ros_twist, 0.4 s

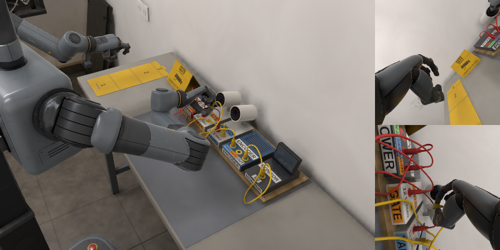R 643 -148 107, 45 -68 -58, 89 29 35, 1, tips 15 33 108, 25 55 109, 6 45 63, -14 43 56. L 545 282 196, 56 14 -82, -80 34 -49, 12, tips 18 -26 107, 26 -66 109, 6 -44 75, -13 -41 66. Base. Camera -178 -808 927, 54 53 -65, 70 -71 1

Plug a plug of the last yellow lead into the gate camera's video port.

right_twist: {linear: {x: 0.031, y: 0.013, z: -0.018}, angular: {x: -0.08, y: -0.05, z: -0.01}}
right_gripper: {position: 0.000}
right_thumb: {thumb_x: 0.000, thumb_y: 0.000, thumb_z: 0.000}
right_index: {index_x: 0.000, index_y: 0.000, index_z: 0.000}
right_middle: {middle_x: 0.000, middle_y: 0.000, middle_z: 0.000}
right_ring: {ring_x: 0.000, ring_y: 0.000, ring_z: 0.000}
left_twist: {linear: {x: 0.000, y: 0.000, z: 0.000}, angular: {x: 0.00, y: 0.00, z: 0.00}}
left_gripper: {position: 0.012}
left_thumb: {thumb_x: 0.000, thumb_y: 0.000, thumb_z: 0.000}
left_index: {index_x: 0.000, index_y: 0.000, index_z: 0.000}
left_middle: {middle_x: 0.000, middle_y: 0.000, middle_z: 0.000}
left_ring: {ring_x: 0.000, ring_y: 0.000, ring_z: 0.000}
cmd_vel: {linear: {x: 0.000, y: 0.000}, angular: {z: 0.000}}
